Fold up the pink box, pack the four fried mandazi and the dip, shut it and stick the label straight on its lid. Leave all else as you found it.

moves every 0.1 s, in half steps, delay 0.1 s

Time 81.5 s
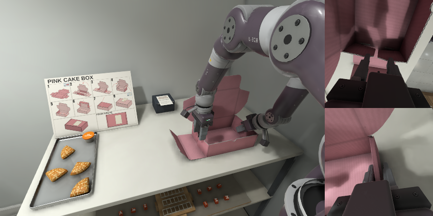C532 R598632412484577562597501525024e616522359 L541622389500600500526500403045e545510347

hold
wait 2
R499522502509502501493
R499518502
R500508500
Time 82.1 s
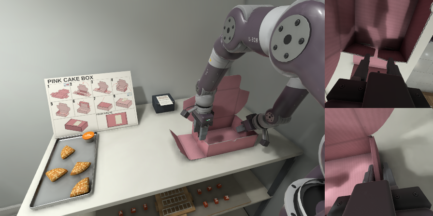C532 R598632412484577562597501525017e616522359 L541622389500600500526500403045e545510346

R500502500
R500508500
R500516500
R503520499508500495500
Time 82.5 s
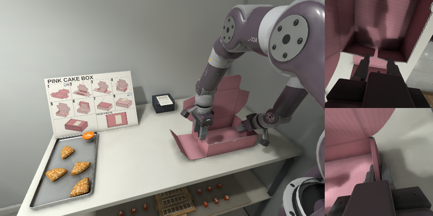C532 R598632412483576563597501525017e616521358 L541622389500600500526500403045e545510346

R504520500507500493500
R507520500505502492500
R507520500507502493500
R509520501507502493500
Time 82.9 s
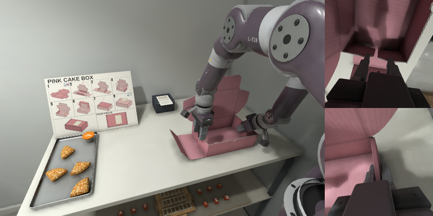C532 R598632412486576564597497525018e615522358 L541622389500600500526500403045e546510346

R509520501507504493500
R509522501507504493500
R509522501507504493500
R509526501
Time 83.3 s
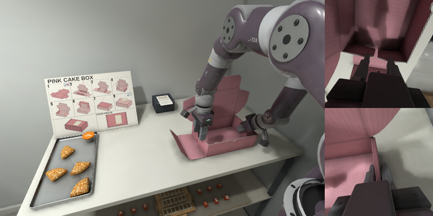C532 R599632412488576564596493526019e615522358 L541622389501600500526500403045e545510346

R509528501
R507530500506504499500
hold
hold
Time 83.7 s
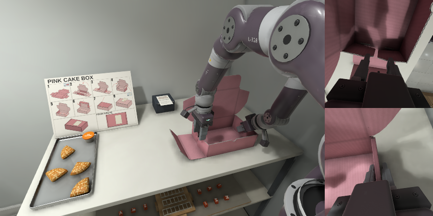C532 R599632412488575565596493526019e615522358 L541622388501600500526500404045e545510347

R503522499504504505500
R498516499502504511500
R498506499504504509500
R498496499506502506500 L499512497
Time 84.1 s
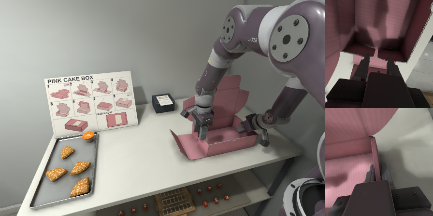C532 R598632412485576563597497525017e616522358 L541622389500600500526500404045e545510346

R500496500505502503500 L499504497
R501500498 L499498497
L501496498
L501498498
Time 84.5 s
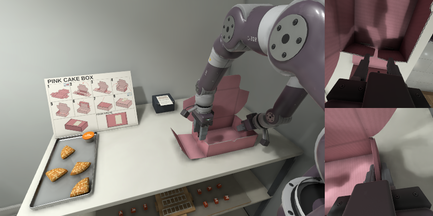C532 R598631412484575564597500525017e616521358 L541622388500600499526499403046e546509346

hold
R501504498502502501483
hold
R501506498
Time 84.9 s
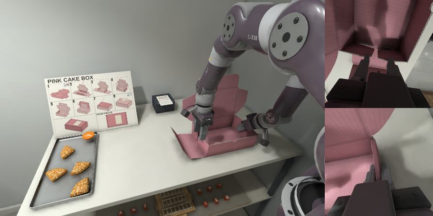C532 R598631412484575564597500524014e616521358 L541621388500600499526500403046e546508346

hold
hold
hold
R501506498503500499510
R501504498503500499505
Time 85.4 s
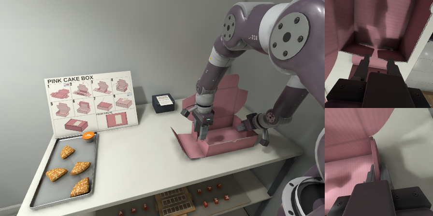C532 R598631412484575564597500525013e616521358 L541621388500600500526500403046e546508346

R501506498
R501506498502502501482
hold
hold
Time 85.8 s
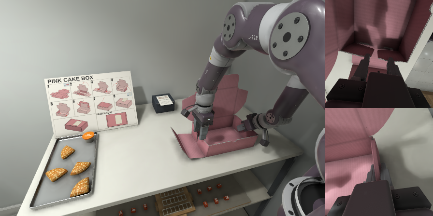C532 R598631412483575564597500525013e616521358 L541621388500600500526500403046e546508346

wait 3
R501508498
R501516498
R502524497
R502526497
hold
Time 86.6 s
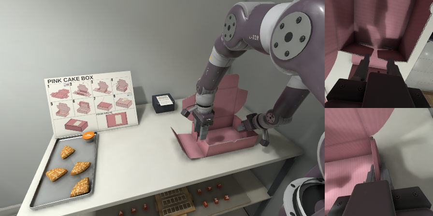C532 R598631412483575564597500525013e616522358 L541621388500600500526500403045e546509346

hold
R502528497500502500506
hold
R501524498503500499506
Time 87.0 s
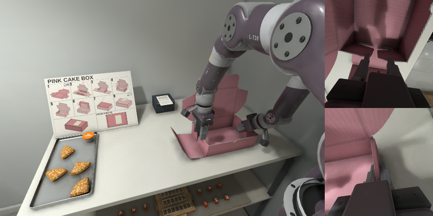C532 R598631412484575564597500525014e616522358 L541621388500600500526500403045e546509346

R501524498
hold
hold
hold
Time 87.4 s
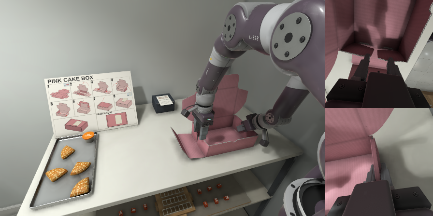C532 R598631412484575564597500525014e616522358 L541621388500600500526500403045e546509346

hold
hold
hold
R501526498503500502507
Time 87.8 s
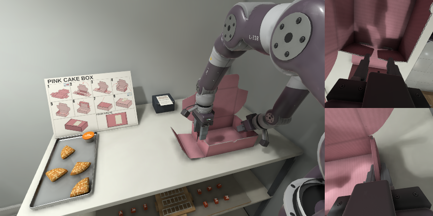C532 R598631412484575564597500525013e616522358 L541621388500600500526500403046e546509346

R501528498
hold
R501526498504500500507
hold
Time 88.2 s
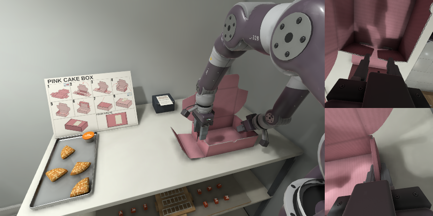C532 R598632412484576563597500524014e616522358 L541621388500600500526500403045e546509346

hold
hold
hold
hold
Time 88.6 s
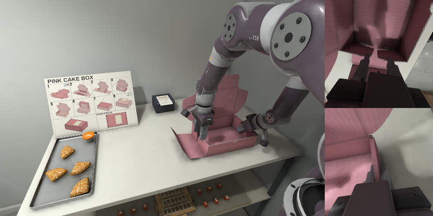C532 R598632412484576563597500524014e616522358 L541621388500600500526500403046e546509346

hold
hold
R501524498506500502524
hold
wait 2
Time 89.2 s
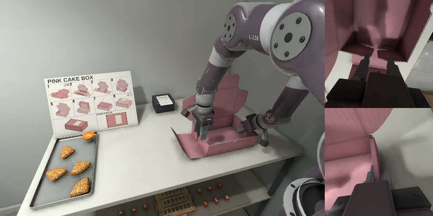C532 R598632412484576563597500524014e616522358 L541621388500600500526500403045e546509346

hold
hold
R500524500
hold
